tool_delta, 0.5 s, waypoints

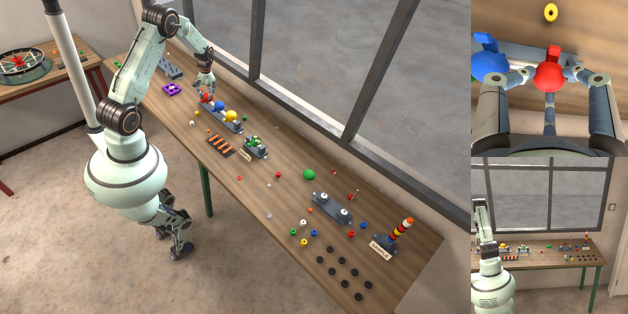R -148 931 1234, 1 100 1, -35 -1 94, 49, tips 0 -33 146, 27 16 146, -27 17 146. Base. Camera 1021, 0 76 64, 100 0 0

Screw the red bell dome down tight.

R501498500500500629485t500506498i488495496m513491495 B500500500
